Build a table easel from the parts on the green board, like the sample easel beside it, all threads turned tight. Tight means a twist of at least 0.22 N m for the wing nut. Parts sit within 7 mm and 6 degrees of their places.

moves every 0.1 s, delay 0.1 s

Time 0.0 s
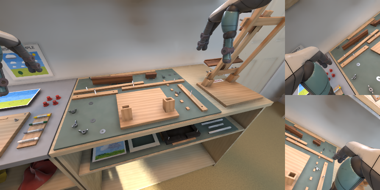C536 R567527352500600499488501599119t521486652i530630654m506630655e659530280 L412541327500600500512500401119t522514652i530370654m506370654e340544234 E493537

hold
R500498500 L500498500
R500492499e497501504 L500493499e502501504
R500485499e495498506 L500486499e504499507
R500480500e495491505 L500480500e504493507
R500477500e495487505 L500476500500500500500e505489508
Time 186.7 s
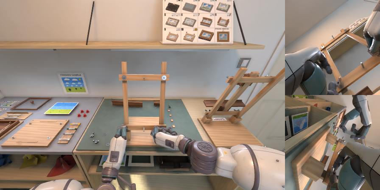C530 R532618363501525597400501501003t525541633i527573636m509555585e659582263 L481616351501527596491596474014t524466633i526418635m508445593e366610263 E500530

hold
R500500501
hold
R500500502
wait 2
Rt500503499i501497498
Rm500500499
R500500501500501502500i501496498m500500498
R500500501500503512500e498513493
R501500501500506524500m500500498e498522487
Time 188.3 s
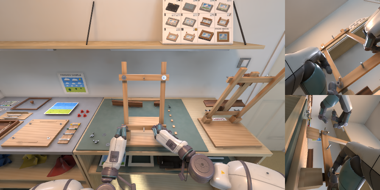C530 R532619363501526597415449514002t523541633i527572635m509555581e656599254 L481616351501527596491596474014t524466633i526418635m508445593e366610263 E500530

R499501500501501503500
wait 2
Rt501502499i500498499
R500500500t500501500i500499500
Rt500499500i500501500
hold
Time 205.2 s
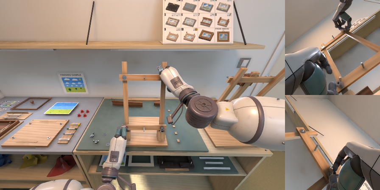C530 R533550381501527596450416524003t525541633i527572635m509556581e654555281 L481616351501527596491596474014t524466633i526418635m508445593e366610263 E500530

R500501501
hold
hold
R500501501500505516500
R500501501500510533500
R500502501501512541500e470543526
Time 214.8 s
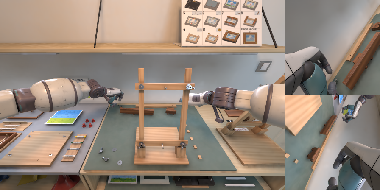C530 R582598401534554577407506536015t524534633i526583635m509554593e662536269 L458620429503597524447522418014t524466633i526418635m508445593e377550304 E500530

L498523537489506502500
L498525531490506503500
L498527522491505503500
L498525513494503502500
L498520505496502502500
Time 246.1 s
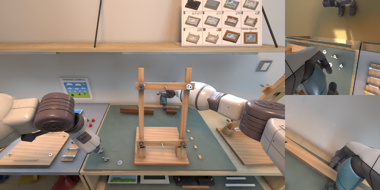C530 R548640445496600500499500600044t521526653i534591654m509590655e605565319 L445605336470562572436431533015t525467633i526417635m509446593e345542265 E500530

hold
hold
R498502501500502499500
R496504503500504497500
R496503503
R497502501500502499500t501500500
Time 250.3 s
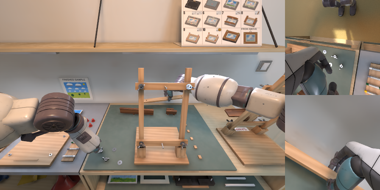C530 R556613440502597525486475596026t521536653i533582655m509582654e627553308 L445605336470562572436431533015t525467633i526417635m509446593e345542265 E500530

R521479480512489495500e535495470
R520479480512489494500e532495470
R518480480512489494500e529497471
R515482480512489493500e526499472
R513484480512490493500e523499474
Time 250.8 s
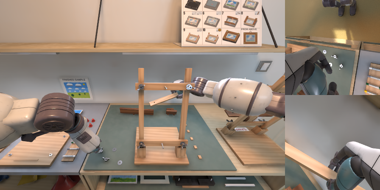C530 R567601430505587548464456582026t520536653i533582655m509582654e645552292 L445605336470562572436431533015t525467633i526417635m509446593e345542265 E500530

R510484480511490493500e521500474
R508486480511489492500
R506485480511489491500
R503488480510490490500
R501487480510490490500
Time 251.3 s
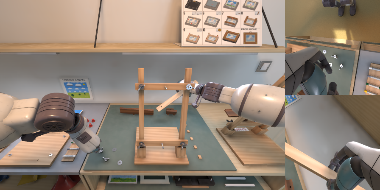C530 R573592420506574567442448563026t520536653i533582655m509582654e656553278 L445606336470562572436431533015t525467633i526417635m509446593e345542265 E500530

R499489480510490490500
R497490480510491490500
R495491481509492490500
R494491483507492491500
R494493487505494493500
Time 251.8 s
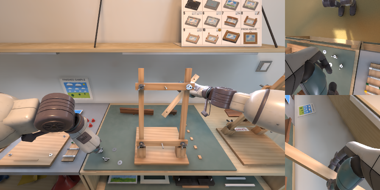C530 R572586410507558581423451542026t520536653i533582655m509582654e662553269 L445606336470562572436431533015t525467633i526417635m509446593e345542265 E500530

R496496491503496495500
R498498496502498497500
R499499499
hold
hold
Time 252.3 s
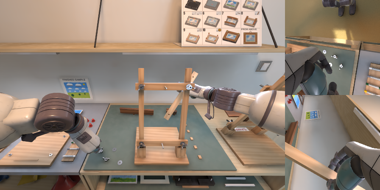C530 R570583406506553585417456534026t520536653i533582655m509582654e664552266 L445606336470562572436431533015t525467633i526417635m509446593e345542265 E500530

hold
B496497500
B490490500
B482483500
B476477500
B470472499
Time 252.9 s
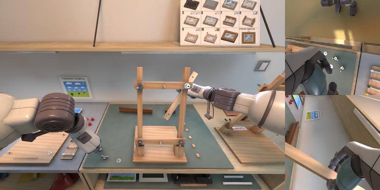C530 R570584406507553585417456534026t520536653i533582655m509582654e665552265 L445606336470563572436431534015t525467633i526417635m509446593e346542264 E500530

B466468499
B464466499
B463466500
B464467500
B466468500
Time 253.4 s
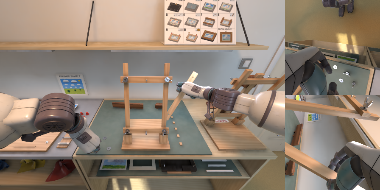C530 R570583406506553585417456534026t520536653i533582655m509582654e664552266 L445606336470562572436431533015t525467633i526417635m509446593e345542265 E500530

B470471499
B475476499
B481483499
B488489500
hold
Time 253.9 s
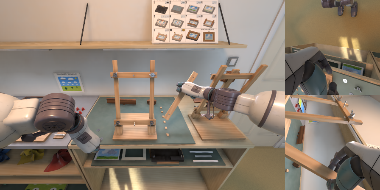C530 R570583406506553585417455534026t520536653i533582655m509582654e663552267 L445605336470562572436430533015t525467633i526417635m509446593e344542266 E500530

hold
hold
hold
hold
hold
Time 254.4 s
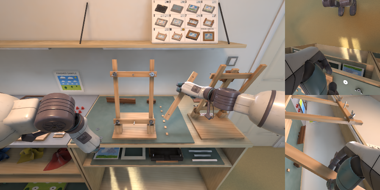C530 R570584406506553585417456534026t520536653i533582655m509582654e664552266 L445606336470562572436431533015t525467633i526417635m509446593e346542265 E500530

hold
hold
Rt505532489m499484494
hold
hold
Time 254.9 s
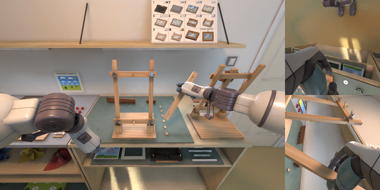C530 R570583406506553585417456534026t520536653i533582655m509582654e664552266 L445606336470562572436431533015t525467633i526417635m509446593e345542265 E500530

R497497494502498497500
R493495488504495493500
R489492482506493490500
R485490477508492488500
R481490474508492487500
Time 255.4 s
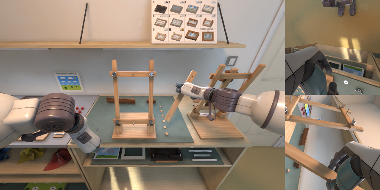C530 R567581402505547588411462526026t521535653i533581655m508582654e665550264 L445606336470562572436431533015t525467633i526417635m509446593e345542265 E500530

R478490473507492486500
R474489473506492486500
R471489471506493487500
R466490469505493487500e498480505
R463491469504493488500e493478511
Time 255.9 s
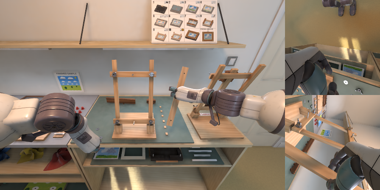C530 R555575388503534594402483509026t521535653i533581655m508581654e666544262 L445606336470562572436431533015t525467633i526417635m509446593e345542265 E500530

R461490470504494490500e492479514
R460491471503496491500
R458496472501498494500
R457491474
R456496474
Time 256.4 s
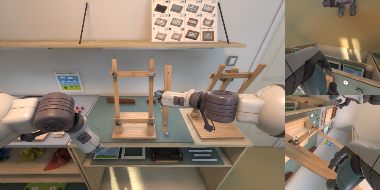C530 R533569371500527596400501500026t521535653i533581655m508581654e661534271 L445605336470562572436430533015t525467633i526417635m509446593e345541265 E500530

R455496476500499500500e476493534
R453497479
R452497484
R451502493499500500500e459498544
R453504503e456498542
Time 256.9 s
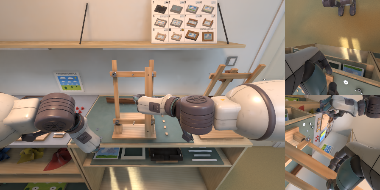C530 R508569360499527596400501499026t521535653i533581655m508581654e646532290 L445606336470562572436430533015t525467633i526417635m509446593e345542265 E500530

R464507517e463502532
R477510527e477505520
R490507527
R498505520
R501503510
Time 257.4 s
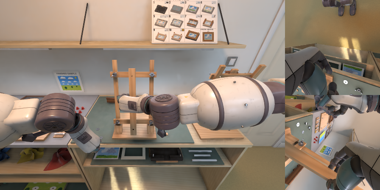C530 R492572369500528596400501499026t521535653i533581655m508581654e630533305 L445606336470562572436431533015t525467633i526417635m509446593e346542265 E500530

hold
hold
hold
R500503506501500500500
R500505511502500500500
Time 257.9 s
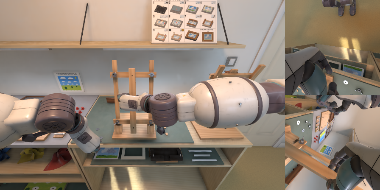C530 R492573371499528596400501499026t521535653i533581655m508581654e630534306 L445606336470562572436431533015t525467633i526417635m509446593e346542265 E500530

R500504509t503533488m500485494
hold
hold
hold
hold
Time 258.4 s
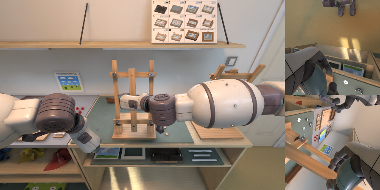C530 R492575374499526596400501499026t521535653i533581655m509582654e629536306 L445606336470562572436431533015t525467633i526417635m509446593e345542265 E500530

R501499501501501501500
R501499502501501502500
R500500503
R500500504500500501500
R500501505
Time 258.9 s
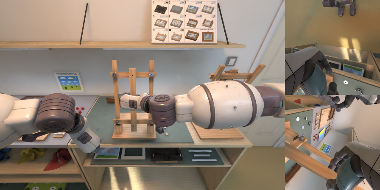C530 R492575375500526597400499500026t521535653i533581655m509582654e629538306 L445606336470562572436431533015t525467633i526417635m509446593e345542265 E500530

R500501505
hold
R500500501
hold
hold
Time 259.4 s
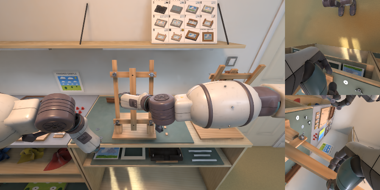C530 R492575377500526597400499500026t521535653i533581655m509582654e629539306 L445606336470562572436431533015t525467633i526417635m509446593e345542265 E500530

R500500503
R500501507e499497501
R500502509t504533488i498481494
R500502509
R500502508
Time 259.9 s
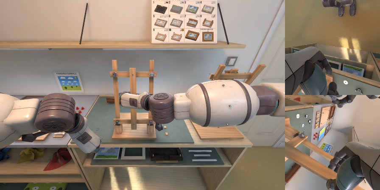C530 R492575380500525597400499500026t521535653i534581655m509582654e629538307 L445606336470562572436431533015t525467633i526417635m509446593e345542265 E500530

R500502508
R500502507
R500502506
R500501504
hold
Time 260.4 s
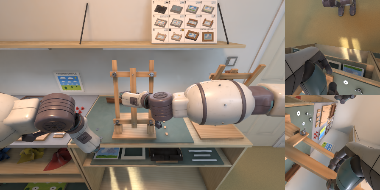C530 R492577384500526597400499500026t521535653i534581655m509582654e628539307 L445606336470562572436431533015t525467633i526417635m509446593e345542265 E500530

hold
Rt503525492i498486496m499488496
R501500501t501509498i499495499m500496499
Rt500499500i500501500m500501500
hold
Ri500501500
R500499499t500500499m500501500
R500497491t500498500i500503500m500503500
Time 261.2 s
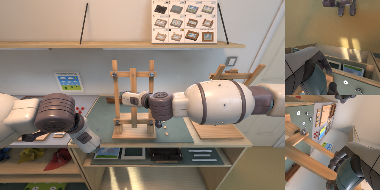C530 R492576384500525597400499500030t521533653i534583655m510583654e628539307 L445606336470562572436431533015t525467633i526417635m509446593e345542265 E500530

R500495482t500493500i500507499m500507500
R500494477t500490500i499510499m500510500e504494497
R500494477t501490500i499509499m500510500e501494498
R500496486t501494500m500505500e500496499
Ri500502500m499501500
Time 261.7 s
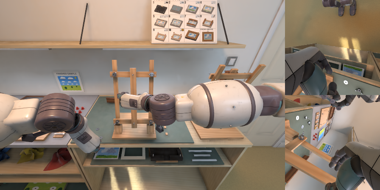C530 R492574375500525597400499500049t521524653i534593654m510593654e630537306 L445606336470562572436431533015t525467633i526417635m509446593e345542265 E500530

hold
hold
hold
Lt500503505i499496507
Lt500515515i497481516
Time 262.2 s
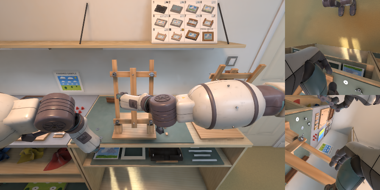C530 R492574374500525597400499500053t522521653i533595654m509595654e630537306 L445606336470562572436431533015t525467633i526417636m509446593e345542265 E500530

Lt501532520i496464518
Lt498539514i497464510
Lt499532504i499474500
Lt497517498i500489498
Lt498507498
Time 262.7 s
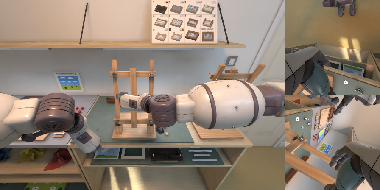C530 R492574374500525597400499500053t522521653i533595654m509595654e630537306 L445606336470562572436431533080t524510653i521373653m509446593e345542265 E500530

hold
Lt499498500i500504501
R505504496498500500500 L499499504502502500500t500491502i500510502
R512510489496500500500 L497498510504504500500t500488501i500511501
R522518484494501499500 L494498514507507500500t500487501i500511501
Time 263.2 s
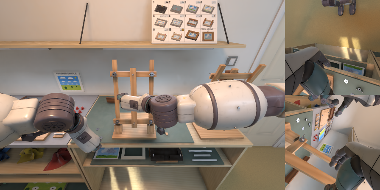C530 R493575373500527596400499500053t522521653i533595654m509595654e631537305 L445605337471561574437430533076t522508653i521378654m509446593e345542265 E500530

R531526483491502499500 L492500516511511500500t500488500i500510500
R534531484489502499500e527501477 L491502515513513501500t500489500i500510500
R534532486489501499500e525500476 L490503515514514502500t500489500i500511500
R535532487488501499500e525502474 L490503515515514503500t500489500i500511500
R535533488487502500500e524502474 L490504515515513505500t500489500i500511500
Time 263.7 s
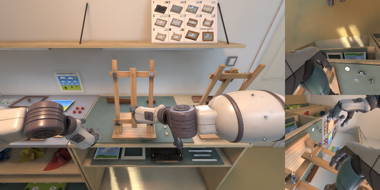C530 R512592364503545589400501502053t522521653i533595654m509595654e646539292 L441605347489541591446421530047t522488653i522396655m509446593e340545253 E500530

R535533488488502500500e523500474 L490503514514512506500t499490500i500511500
R535534488488502500500 L491504513514512507500t499491500i500511500
R534533488488502500500 L491504512514511507500t500492500i500505500
R534533489488501500500 L492504511514511508500t500498500i500504500
R534534489489501501500 L492504511514510509500t500497500i500502500
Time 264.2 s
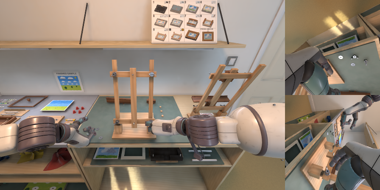C530 R531611357505563578400501505053t522521653i533595654m509595654e657541278 L437606355506517598462409518028t521476653i522409655m509446593e337548244 E500530

R534534488490502501500 L493504511514510510500i500504500
R533533488491501501500e513500477 L493503511514509510500t501490498i502511498m500500497
R530529489493501500500 L492503511514509510500t500499500i500501500m500499500
R524523491496501500500 L492503510514508511500i500497500m500500501
R517518492497500500500 L493504510513507511500t500503501i499494501
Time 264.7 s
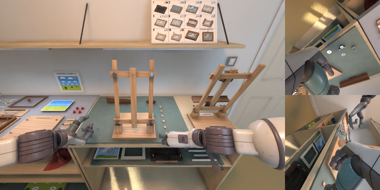C530 R546627351505572569400501507053t522521653i533595654m509595654e663542267 L434607361521496598479402500021t522471653i523415654m509445592e336551241 E500530

R510510496 L494503510513507512500
L494502510513507512500
L494503510513507512500
L494501510513507512500
R500500500 L494501510513506513500
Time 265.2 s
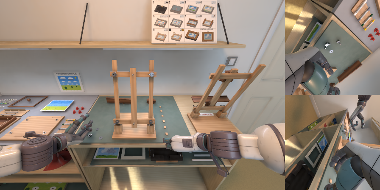C530 R550630349505573568400501506053t522521653i533595654m509595654e666543263 L431608366536479591500403478025t521473654i522411655m509446593e336554240 E500530

L495501510513506513500
L496501510513506513500
L496500510513506512500
L496499511513506512500
L496499511512506513500e502502506
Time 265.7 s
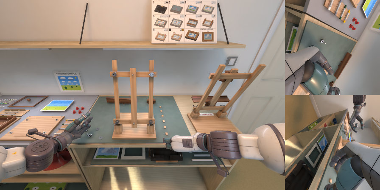C530 R550630349505574568400501506053t522521653i533595654m509595654e666543263 L430607371552469579517413454025t521473654i522411655m509446593e337557241 E500530

L497498511512506513500
L498496511513507513500
L498497511512507513500
L499495512512507512500
L500493512512508512500
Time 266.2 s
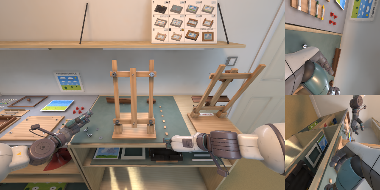C530 R550630349505574568400501506053t522521653i533595654m509595654e666543263 L429605376569467564529432433025t521473654i522411655m509446593e338559243 E500530

L502492512512509512500
L505489513512510512500
L508487514511511511500
L511483514511511510500
L514479515511512510500e506494519
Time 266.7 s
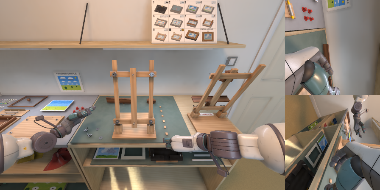C530 R550630349505574568400501506053t522521653i533595654m509595654e666543263 L432600382586472543527454415025t521473654i522411655m509446593e339561248 E500530

L521476516510514509500
L527472516508516508500
L533473514506515506500
L535475512505514503500
L532482509503511502500
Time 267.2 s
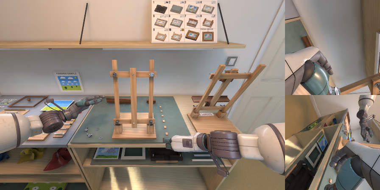C530 R550630349505574568400501506053t522521653i533595654m509595654e666543263 L446587389597479515508471405025t521473654i522411655m509446593e344555261 E500530

L525488506502507501500
L514495502501504500500
L505498500
hold
hold
